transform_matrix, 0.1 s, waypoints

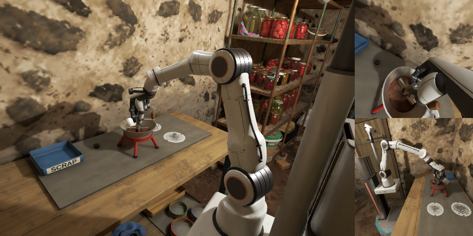R 694 -214 176, 0 -1 -100, 92 -40 0, 12, tips 22 50 176, 34 82 176, 8 84 176, -14 58 83, -30 58 75. Base. Camera -15 599 662, 46 -80 -39, -85 -53 8
matrix: 0.398 0.917 -0.003 0.694 0.917 -0.398 -0.007 -0.214 -0.007 0.000 -1.000 0.176; gripper: 0.012; thumb: 0.022 0.050 0.176; index: 0.034 0.082 0.176; middle: 0.008 0.084 0.176; ring: -0.014 0.058 0.083; little: -0.030 0.058 0.075
base: 0.000 0.000 0.000

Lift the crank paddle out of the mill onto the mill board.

matrix: 0.398 0.917 -0.001 0.695 0.917 -0.398 -0.008 -0.216 -0.008 0.002 -1.000 0.180; gripper: 0.000; thumb: 0.023 0.073 0.168; index: 0.031 0.075 0.174; middle: 0.008 0.075 0.172; ring: -0.015 0.060 0.081; little: -0.030 0.059 0.073
base: 0.000 0.001 0.000
